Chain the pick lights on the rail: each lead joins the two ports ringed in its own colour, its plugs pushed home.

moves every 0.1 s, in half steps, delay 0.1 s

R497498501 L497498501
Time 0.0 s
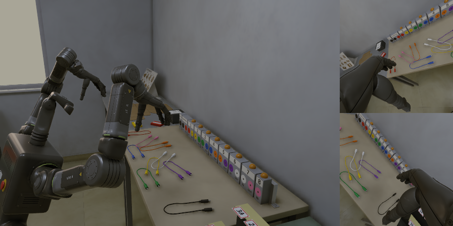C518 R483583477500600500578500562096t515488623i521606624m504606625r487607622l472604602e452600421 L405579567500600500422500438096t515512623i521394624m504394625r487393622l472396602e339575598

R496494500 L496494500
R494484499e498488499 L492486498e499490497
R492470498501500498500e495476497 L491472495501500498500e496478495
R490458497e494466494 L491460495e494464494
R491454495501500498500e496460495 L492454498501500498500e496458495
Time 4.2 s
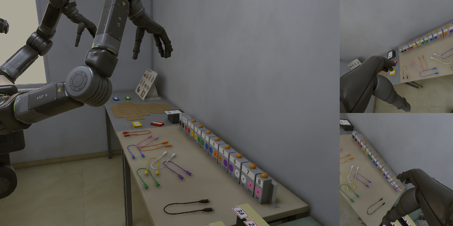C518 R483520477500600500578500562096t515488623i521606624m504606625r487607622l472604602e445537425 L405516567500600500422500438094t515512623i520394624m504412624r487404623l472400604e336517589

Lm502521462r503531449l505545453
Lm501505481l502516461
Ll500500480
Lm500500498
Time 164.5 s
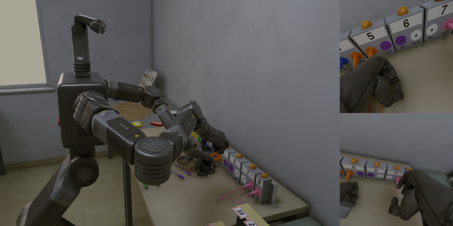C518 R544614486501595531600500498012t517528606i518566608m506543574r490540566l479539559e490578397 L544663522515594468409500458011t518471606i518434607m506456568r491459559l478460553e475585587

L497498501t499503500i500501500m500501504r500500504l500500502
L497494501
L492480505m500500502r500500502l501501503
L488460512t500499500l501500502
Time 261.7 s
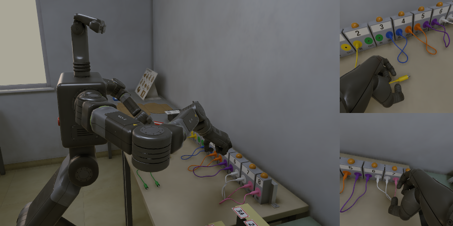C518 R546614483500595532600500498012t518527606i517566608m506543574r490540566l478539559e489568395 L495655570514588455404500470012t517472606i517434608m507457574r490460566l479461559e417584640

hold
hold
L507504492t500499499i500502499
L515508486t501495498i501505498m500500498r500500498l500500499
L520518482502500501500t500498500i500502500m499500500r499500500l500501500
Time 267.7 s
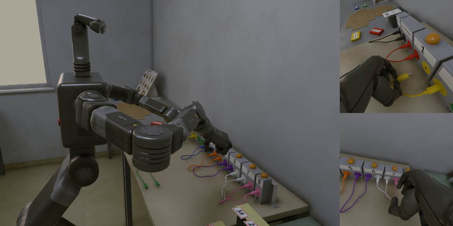C518 R546614483500595532600500498012t518527606i517566608m506543574r490540566l478539559e489568395 L515654618540591507533493406000t517464606i519446608m507455564r490458557l478459552e438592629

L499498502
L502498501499500502500
L509496505496498511500
L515494507492498521500
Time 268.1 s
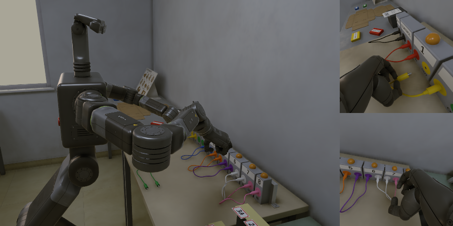C518 R546614483500595532600500498012t518527606i517566608m506543574r490540566l478539559e489568395 L515654619539592507533493406000t517463606i519446608m507456565r490458557l478459552e438592629

L521492508490496529500
L524494507490498529500
L527494509493498519500
L528496512e530488481
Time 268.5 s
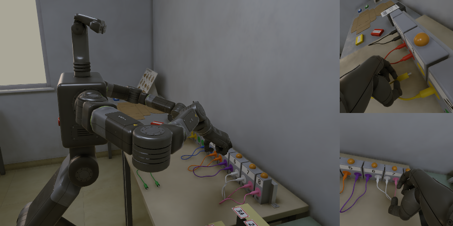C518 R546614483500595532600500498012t518527606i517566608m506543574r490540566l478539559e489568395 L519654620522598502536493407000t517463606i519446608m507456565r490458557l478459552e445591625

L524498510499500502500
L518496509
L511498504
L511498504
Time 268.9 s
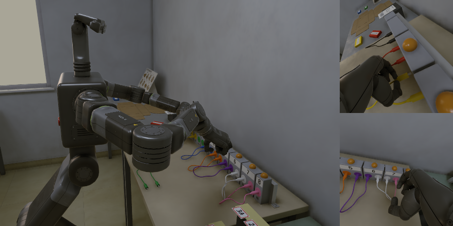C518 R546614483500595532600500498012t518527606i517566608m506543574r490540566l478539559e489568395 L523653622520598501536493407000t517463606i519446608m507456565r490458557l478459552e450589622

L511498504
L513498505
L515494507t501495498
L517494506t502494497i501506497m500500499r500499500
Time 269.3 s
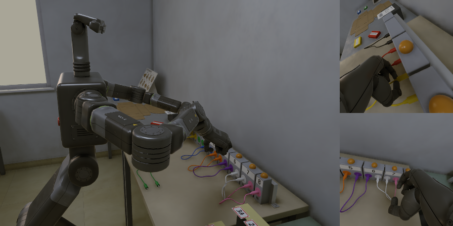C518 R546614483500595532600500498012t518527606i517566608m506543574r490540566l478539559e489568395 L525654622520598501536493407000t516463606i519446608m507456565r490458557l478459552e451589621

L521492508i501507496r500499499
L522494506t503493497l500499499
L520494505t503492496i502508495m500499499
Li502509495
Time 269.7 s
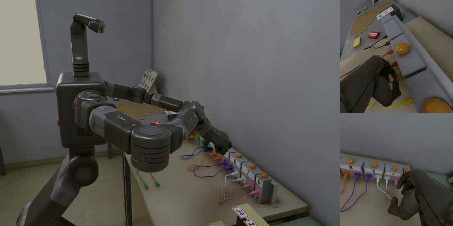C518 R546614483500595532600500499012t518527606i517566608m506543574r490540566l478539559e489568396 L527653623519598501536494407000t515463606i519446608m507456564r490457556l478458551e452589619

hold
hold
L508496502i501509495
L502498501t503496497i500504496m500501502r500501502l500501501
L501498503t503503500i500495499m500503505r500503504l501501503
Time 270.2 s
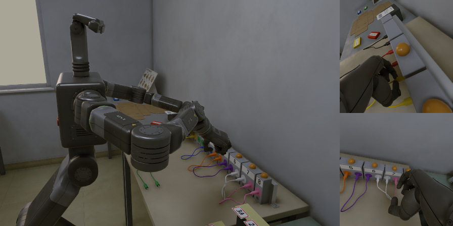C518 R546614483500595532600500498012t518527606i517566608m506543574r490540566l478539559e489568396 L527653623520598501536493407000t515463606i519445608m507455563r490457556l478458551e453589619

L502496501t503509501i499489499m500501506r500502508l501503506
L499492502t502510502i499489500m500500508r500501507l501502507
L492488498t501508501m500500506
L477478491t500502499m500500504r500500502l500500502
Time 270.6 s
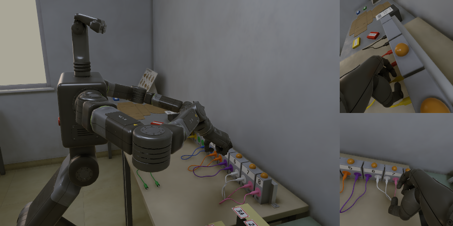C518 R547614483500595532600500498012t518527606i517566608m506543574r490540566l478539559e489568395 L527653623520598501536493407009t518470607i518436607m507457570r490460564l479461557e452589620

L467466478500502500500i500500501l500500501
L453460453502514497500i500501500
L444458429503530495500e462484536
L436464404504548493500e460486536
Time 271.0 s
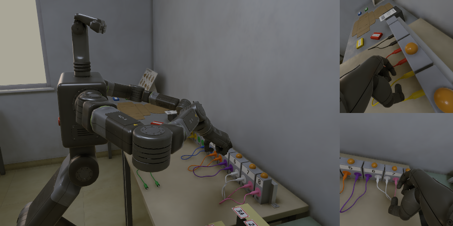C518 R546614483500595532600500498012t518527606i517566608m506543574r490540566l478539559e489568395 L522648619521598501533494406012t518472606i518434608m507457574r490460566l479461559e448588624

L437470388503558490500e467490527
L442482386502558489500e475500518
L452488397502554489500e485502510
L464496420500542493500e493504503
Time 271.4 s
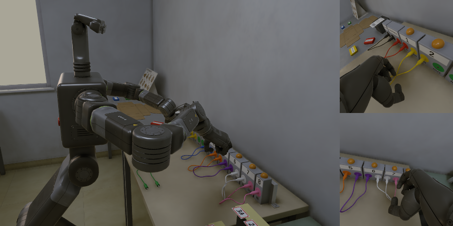C518 R546614483500595532600500498012t518527606i517566608m506543574r490540566l478539559e489568395 L511642598527596495499495400012t518472606i518434607m507457574r490460566l479461560e442586629

L474498442499530495500
L486500468499516497500
hold
hold
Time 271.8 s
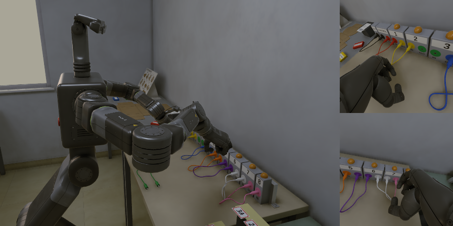C518 R546614483500595532600500498012t518527606i517566608m506543574r490540566l478539559e489568396 L506641586529595490477496403012t518472606i518434607m507457574r490460566l479461560e441587630

hold
B499499500
B495493500
B488481500
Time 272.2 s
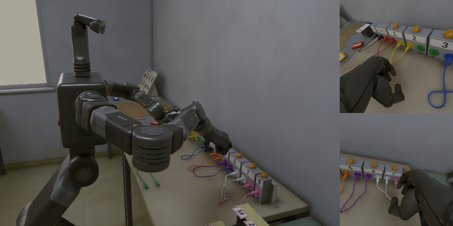C518 R546614483500595532600500498012t518527606i517566608m506543574r490540566l478539559e489568395 L506642585529595489476496403012t518472606i518434607m507457574r490460566l479461560e441587629

B479467500
B473457500
B469453500
B470454500
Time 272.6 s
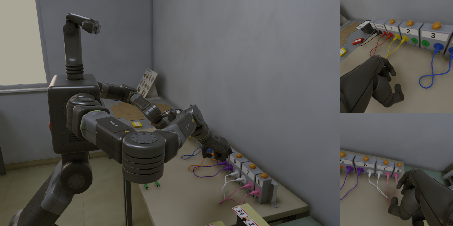C518 R542614466500595532600500498012t518527606i517566608m506543574r490540566l478539559e485568381 L501641568529595489476496403012t518472606i518434607m507457574r490460566l479461560e438587615

B474460501
B481470501
B489484500
hold
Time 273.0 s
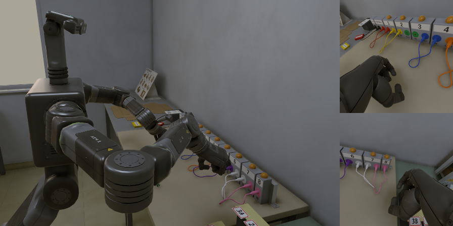C518 R537614447500595532600500499012t518527606i517566608m506543574r490540566l478539559e481569362 L496641550529595490476497403012t518472606i518434607m507457574r490460566l479461560e432587596

hold
hold
hold
hold
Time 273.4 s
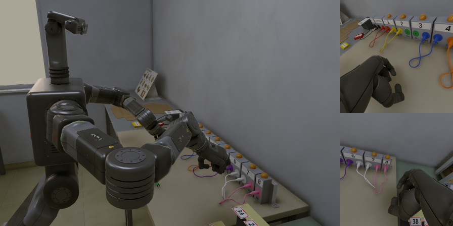C518 R538614450500595531600500499012t518527606i517566608m506543574r490540566l478539559e481569361 L497642552529595489476496403012t518472606i518434607m507457574r490460566l479461560e431587595

hold
hold
hold
hold
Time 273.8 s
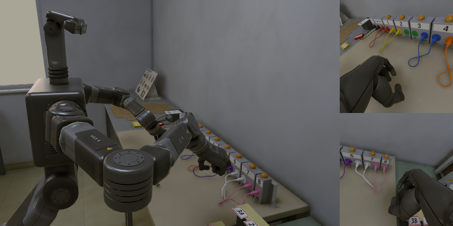C518 R538614448500595532600500499012t518527606i517566608m506543574r490540566l478539559e480568360 L497641550529595490476497403012t518472606i518434607m507457574r490460566l479461560e432587594

L491500483499510497500
L484500460500522496500
L475502433500536493500
L468506413498546492500
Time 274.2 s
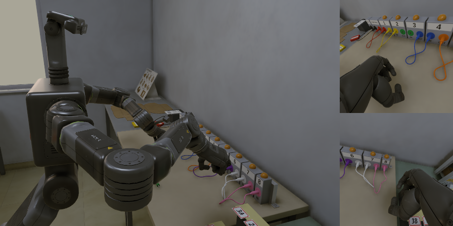C518 R538614448500595532600500499012t518527606i517566608m506543574r490540566l478539559e480568360 L495642545530595487467497406012t518472606i518434607m507457574r490460566l479461560e432587594

L462512396496556491500e507512492
L461518386495564490500e509514489
L464522385493568489500e506516490
L466530389490568489500e501520491
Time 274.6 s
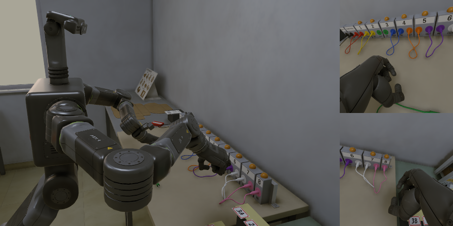C518 R538614448500595532600500499012t518527606i517566608m506543574r490540566l478539559e480569360 L489644524528592473434498425012t518472606i518434607m507457574r490460566l479461560e433590592

L472536406490564489500e497518493
L477540426491556492500
L487540452494540494500
L492534474495522497500
